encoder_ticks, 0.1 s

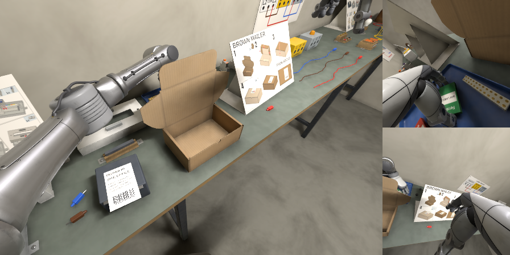R joints 73 84 -23 95 -95 100 -152, 551 -375 400, 0 0 -100, 100 0 0, 104, tips 9 -10 133, 25 112 135, 7 113 135, -11 113 131. L joints 77 17 -55 48 93 -65 -42, 783 -41 19, 0 -1 -100, -19 98 -1, 74, tips 11 -6 134, 25 -94 135, 6 -99 135, -11 -90 131. Torso joints 653. Base. Camera 135 -10 511, 68 -6 -73, -9 -100 0
2874,3001,1783,3134,967,3191,319,104,9,-10,133,25,112,135,7,113,135,-11,113,131,2922,2236,1423,2589,3108,1310,1565,74,11,-6,134,25,-94,135,6,-99,135,-11,-90,131,653,0,0,2048

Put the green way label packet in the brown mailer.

2874,3001,1783,3134,967,3191,319,104,9,-10,133,25,112,135,7,113,135,-11,113,131,2924,2234,1422,2586,3107,1307,1566,57,12,-19,134,24,-87,135,6,-96,135,-11,-91,131,652,0,0,2048
